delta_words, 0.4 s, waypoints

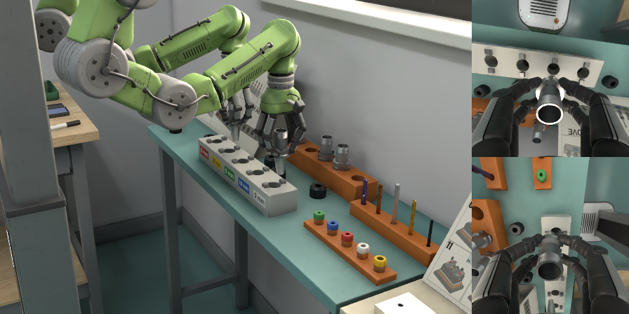R 100 498 1226, 2 100 1, -89 2 -46, 22, tips 20 -19 146, 18 19 146, -18 21 146, -18 -22 146. L -9 498 1445, 2 100 0, -54 1 84, 24, tips 19 20 146, 18 -21 146, -18 -21 146, -18 20 146. Base. Camera 655, 0 39 92, 100 1 0

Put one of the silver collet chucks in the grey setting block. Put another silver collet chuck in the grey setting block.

R left 14 down 48 near 2 tipleft 1 close 15t499522490i501467483m501466483r501534484 L left 16 down 49 cw 6 tipleft 1 close 15t499476489i500534483m500534483r500466483 B500500500
